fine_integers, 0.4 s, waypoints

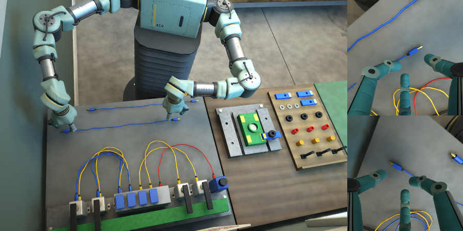R 595 -350 77, 1 -3 -100, -35 94 -3, 38, tips 0 -47 146, 15 8 147, -15 9 146. L 455 82 77, -1 4 -100, -27 96 4, 38, tips 0 47 146, 15 -8 147, -15 -9 147. Base. Camera 979 19 1134, -44 6 -90, -13 98 13
59472,-34988,7725,-5519,30864,-532,3805,0,-4651,14635,1480,837,14692,-1520,881,14643,45517,8226,7734,4302,-31096,-610,3827,0,4691,14628,1506,-840,14702,-1472,-900,14669,0,0,0

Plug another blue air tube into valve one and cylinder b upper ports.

59347,-35108,7213,-4927,31009,-512,3844,0,-4659,14632,1556,905,14654,-1535,881,14640,45433,8162,7301,4861,-30943,-508,3866,0,4699,14625,1531,-861,14681,-1516,-875,14744,16,6,1
